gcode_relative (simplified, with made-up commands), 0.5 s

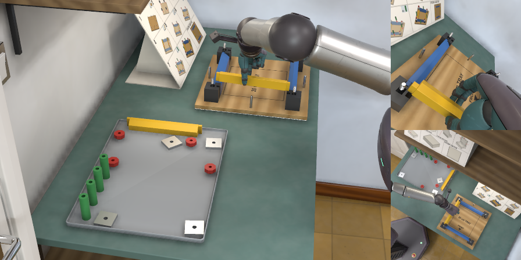R 511 -365 900, 1 0 -100, -1 -100 0, 21, tips 15 28 124, 23 65 125, 7 65 126, -10 42 56, -22 42 51. Base. Camera 391 1155 1755, 15 -81 -57, -98 -18 0

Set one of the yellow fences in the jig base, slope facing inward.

G91 G1 X-1.6 Y0.4 Z-13.7 A0.0 B0.0 C0.0 S6.6
